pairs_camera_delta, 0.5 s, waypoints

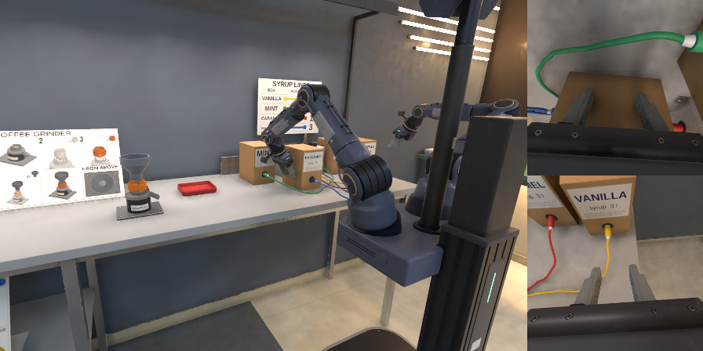R 683 -157 1510, -29 65 71, 89 -10 45, 38. L 121 -4 1366, 40 79 46, -49 -24 84, 60. Base. Camera 1293, 3 -96 -26

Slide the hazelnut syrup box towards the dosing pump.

R: position x=+1 y=+0 z=+0 rotation rx=+0.0 ry=+0.0 rz=+0.1 | L: position x=+42 y=-6 z=+22 rotation rx=+0.5 ry=+0.9 rz=-0.7 | base forward=+0 left=+0 turn_left=+0.0
